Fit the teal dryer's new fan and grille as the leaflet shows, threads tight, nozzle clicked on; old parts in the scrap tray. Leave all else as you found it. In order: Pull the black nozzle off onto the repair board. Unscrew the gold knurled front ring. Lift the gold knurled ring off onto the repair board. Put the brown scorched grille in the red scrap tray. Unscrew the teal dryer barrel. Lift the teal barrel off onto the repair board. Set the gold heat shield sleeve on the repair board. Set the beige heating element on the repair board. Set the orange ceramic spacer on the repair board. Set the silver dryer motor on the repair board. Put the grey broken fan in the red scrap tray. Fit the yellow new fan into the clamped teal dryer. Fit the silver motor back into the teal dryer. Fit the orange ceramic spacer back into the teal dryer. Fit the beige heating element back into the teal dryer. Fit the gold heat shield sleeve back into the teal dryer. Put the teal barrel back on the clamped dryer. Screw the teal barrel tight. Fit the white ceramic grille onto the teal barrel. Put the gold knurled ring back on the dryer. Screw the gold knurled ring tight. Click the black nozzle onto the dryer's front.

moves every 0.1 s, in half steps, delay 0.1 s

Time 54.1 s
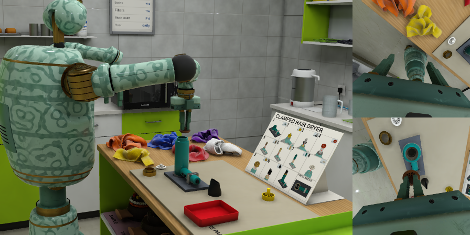C511 R511600683500600501592499539011e505532611 L430590758500600500574500433086e362531783

R517502389
R517508389497500501500
R515512389
R517516389
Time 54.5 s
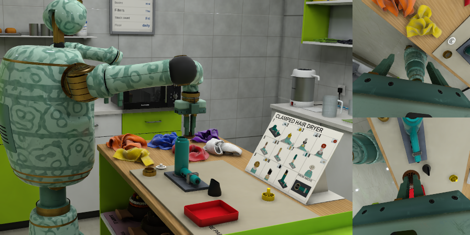C511 R515600660500600500592500540011e504532588 L430590758500600500574500433086e362531783

R517522389
R517526389
R515532393
R516540398
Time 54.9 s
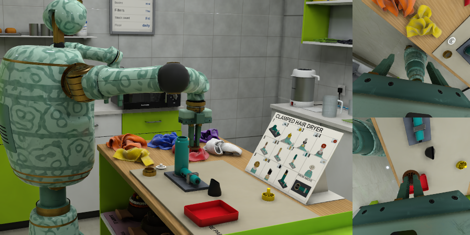C511 R519604636500600500592500539011e497536567 L430590758500600500574500433086e362531783

R515548401
R513556405500500500500
R512568415
R511578425
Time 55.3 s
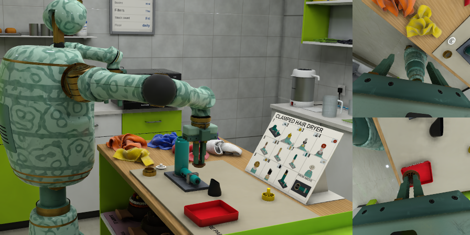C511 R523614614500600500592500540011e487543553 L430590758500600500574500433086e362531783

R508580446
R506578464
R503556484
R500534494
